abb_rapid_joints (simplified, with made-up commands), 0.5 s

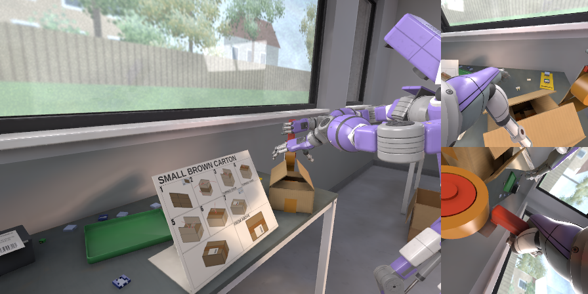R joints 140 107 -123 120 -6 -16 0, 509 -484 289, 78 -61 -15, 61 79 -4, 0, tips 35 66 101, 20 39 70, 6 37 67, -10 35 62. L joints 109 8 -90 95 40 -55 97, 515 -209 204, -3 -50 -87, -97 22 -9, 96, tips 15 30 112, 21 -123 112, 4 -125 113, -13 -125 110. Torso joints 407. Base. Camera 816 808 477, 1 -98 -22, -100 -1 2
T_ROB_R: MoveAbsJ [140.0,107.1,-122.7,120.1,-5.6,-15.9,-0.4], v10, fine, tool0;
T_ROB_R: g_MoveTo 0.0;
T_ROB_R: Set_thumb [34.8,65.5,101.3];
T_ROB_R: Set_index [20.0,38.6,69.7];
T_ROB_R: Set_middle [5.6,36.7,66.9];
T_ROB_R: Set_ring [-9.5,34.6,62.3];
T_ROB_L: MoveAbsJ [108.6,8.5,-90.5,95.2,40.3,-55.2,96.5], v10, fine, tool0;
T_ROB_L: g_MoveTo 96.0;
T_ROB_L: Set_thumb [15.1,30.4,112.1];
T_ROB_L: Set_index [21.2,-123.5,112.4];
T_ROB_L: Set_middle [4.3,-124.9,113.4];
T_ROB_L: Set_ring [-12.9,-124.7,109.9];
Set_torso [406.5];
Set_base [0.0,0.0,0.0];

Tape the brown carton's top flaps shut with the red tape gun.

T_ROB_R: MoveAbsJ [140.3,106.8,-123.8,119.4,-7.5,-13.4,-0.3], v20, fine, tool0;
T_ROB_R: Set_thumb [33.7,69.6,98.5];
T_ROB_R: Set_index [19.1,43.5,51.8];
T_ROB_R: Set_middle [4.6,44.6,60.7];
T_ROB_R: Set_ring [-10.5,41.7,45.5];
T_ROB_L: MoveAbsJ [107.8,7.9,-90.6,94.9,39.0,-55.3,97.3], v20, fine, tool0;
T_ROB_L: Set_thumb [15.1,28.4,113.0];
T_ROB_L: Set_index [21.2,-120.5,114.4];
T_ROB_L: Set_middle [4.3,-121.9,115.4];
T_ROB_L: Set_ring [-12.9,-121.7,111.9];
